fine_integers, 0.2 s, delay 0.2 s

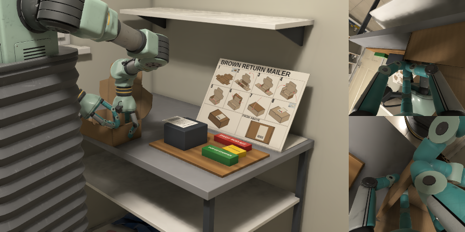R 494 -43 28, -7 -4 -100, 11 99 -5, 11, tips 0 -26 144, 5 -4 147, -6 -5 147. L 434 -46 84, 41 -66 -63, 28 75 -60, 0, tips 0 4 142, 5 -4 146, -5 -4 146. Base. Camera -701 -956 592, 82 48 -31, 51 -86 1
49408,-4291,2763,-1664,-30678,650,1052,0,-2588,14425,536,-368,14661,-583,-455,14727,43444,-4621,8398,1591,24498,-9456,0,0,407,14237,491,-429,14596,-542,-382,14601,0,0,0

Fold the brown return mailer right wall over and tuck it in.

49332,-4338,2382,-1647,-30656,661,2323,0,-3422,14584,1618,503,14665,-1491,351,14689,43184,-4593,7332,1589,24642,-9412,1516,0,-836,13229,-1798,1080,12389,1871,1018,12400,-6,-4,1
